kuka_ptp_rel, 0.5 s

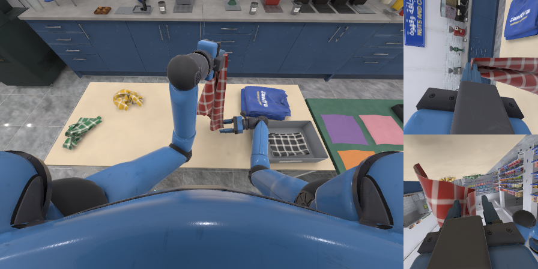R joints 15 15 74 72 -101 84, 519 -120 167, 5 95 -30, -100 5 0, 50. L joints -31 36 134 -3 -98 -86, 551 -60 590, 83 -46 -31, -29 10 -95, 3. Torso joints 760. Base. Head 0 62. Camera 95 0 867, 47 0 -88, 0 -100 0

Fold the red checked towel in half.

R: PTP_REL {A1 -0.67, A2 -0.20, A3 -0.12, A4 0.01, A5 0.74, A6 -0.05}
R: GRIP(10.2)
L: GRIP(4.8)
